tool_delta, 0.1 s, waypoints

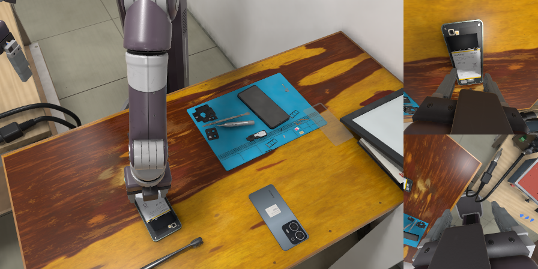R -438 537 569, 0 100 0, -95 0 30, 94. L -126 748 367, -14 98 10, -97 -11 -23, 63. Camera 1511, 1 81 59, 100 -1 0

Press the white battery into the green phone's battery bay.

R500500500500500500500 L497503498494503532490
